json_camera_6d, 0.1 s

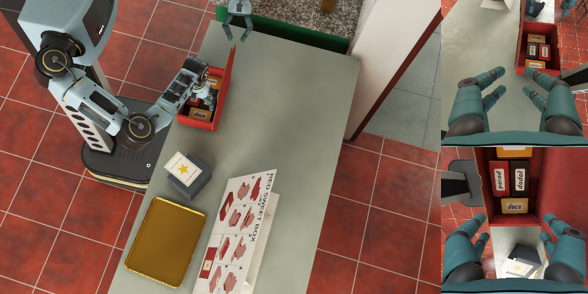R -79 -166 1697, 0 35 94, 97 24 -9, 91, tips 19 -54 131, 19 54 131, -19 54 131, -19 -54 131. L 60 -404 1754, -9 92 39, -99 -12 4, 30, tips 18 23 131, 19 -23 131, -19 -23 131, -19 23 131. Base. Camera 1685, 0 -35 -94
{"right": {"position": [-0.079, -0.166, 1.697], "rotation": [0.251, -0.907, 0.339, 0.968, 0.236, -0.086], "gripper": 0.091, "thumb": [0.019, -0.054, 0.131], "index": [0.019, 0.054, 0.131], "middle": [-0.019, 0.054, 0.131], "ring": [-0.019, -0.054, 0.131]}, "left": {"position": [0.060, -0.404, 1.754], "rotation": [-0.082, 0.379, -0.922, -0.992, -0.116, 0.041], "gripper": 0.030, "thumb": [0.018, 0.023, 0.131], "index": [0.019, -0.023, 0.131], "middle": [-0.019, -0.023, 0.131], "ring": [-0.019, 0.023, 0.131]}, "base": [0.000, 0.000, 0.000]}

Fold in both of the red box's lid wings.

{"right": {"position": [-0.090, -0.124, 1.681], "rotation": [0.271, -0.948, 0.167, 0.961, 0.257, -0.100], "gripper": 0.070, "thumb": [0.019, -0.043, 0.131], "index": [0.019, 0.042, 0.131], "middle": [-0.019, 0.042, 0.131], "ring": [-0.019, -0.043, 0.131]}, "left": {"position": [0.058, -0.413, 1.760], "rotation": [-0.075, 0.379, -0.922, -0.993, -0.108, 0.037], "gripper": 0.030, "thumb": [0.018, 0.023, 0.131], "index": [0.019, -0.023, 0.131], "middle": [-0.019, -0.023, 0.131], "ring": [-0.019, 0.023, 0.131]}, "base": [0.000, 0.000, 0.000]}
